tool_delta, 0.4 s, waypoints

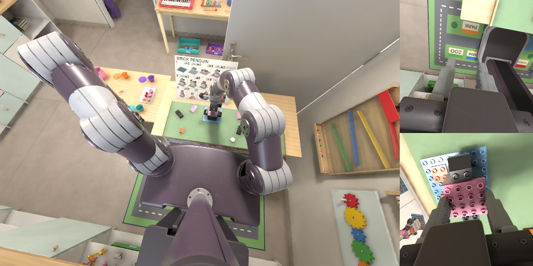R 93 802 476, 1 100 1, -18 1 -98, 57. L -334 690 295, 0 100 0, 99 0 -17, 36. Base. Camera 898, 0 93 36, 100 0 0

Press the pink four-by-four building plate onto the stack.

R502503513493500500490 L499500500 B500500500
